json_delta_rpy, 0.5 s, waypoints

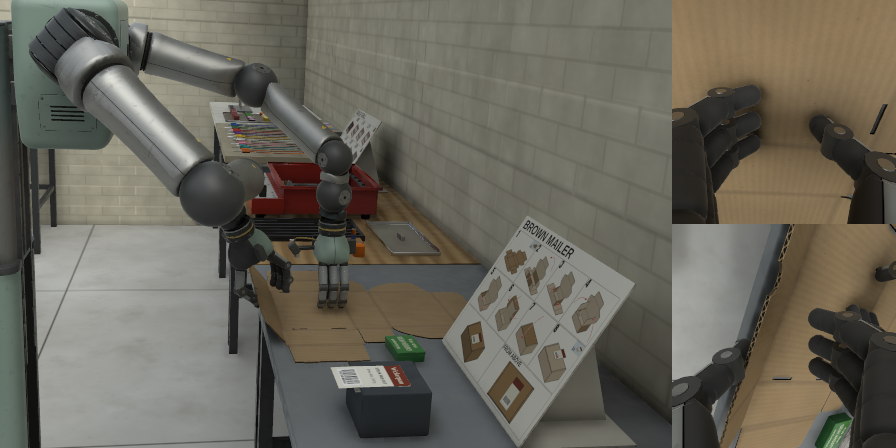R 423 -45 862, 41 22 -88, 78 42 47, 42, tips 0 -32 145, 23 28 147, 0 28 147, -23 28 147. L 566 34 820, 1 2 -100, -1 100 2, 39, tips 0 30 145, 23 -26 146, 0 -26 146, -23 -27 146. Base. Camera 252 -1653 1415, 18 95 -24, 98 -17 5

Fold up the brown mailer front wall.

{"right": {"position": {"x": 58.6, "y": -12.2, "z": 18.0}, "rotation": {"roll": 0.6, "pitch": -1.4, "yaw": 4.5}, "grip": 0.19, "thumb": {"thumb_x": 0.0, "thumb_y": 8.4, "thumb_z": -1.4}, "index": {"index_x": 0.0, "index_y": -0.4, "index_z": 0.3}, "middle": {"middle_x": 0.0, "middle_y": -0.4, "middle_z": 0.3}, "ring": {"ring_x": 0.0, "ring_y": -0.4, "ring_z": 0.3}}, "left": {"position": {"x": -6.7, "y": 2.7, "z": -16.8}, "rotation": {"roll": 0.1, "pitch": 0.5, "yaw": -0.4}, "grip": 0.39, "thumb": {"thumb_x": 0.0, "thumb_y": 4.8, "thumb_z": 0.8}, "index": {"index_x": 0.0, "index_y": -5.2, "index_z": 3.1}, "middle": {"middle_x": 0.0, "middle_y": -6.2, "middle_z": 2.1}, "ring": {"ring_x": 0.0, "ring_y": -5.1, "ring_z": 2.1}}, "base": {"forward": 0.0, "left": 0.1, "turn_left": 0.0}}
